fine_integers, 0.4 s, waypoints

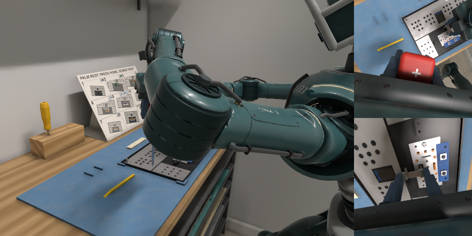R 504 24 47, 5 1 -100, -98 -17 -5, 40. L 454 237 242, 37 -22 -90, -51 -86 0, 42. Base. Camera 31 737 458, 53 -78 -33, -81 -58 5
50442,2441,4667,-23716,19946,-439,3978,45425,23721,24209,28468,-7815,6504,4182,0,0,0

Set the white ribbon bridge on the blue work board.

51429,-10242,5789,-24043,20241,15,77,45395,23721,24313,28467,-7818,6510,3189,6,0,0
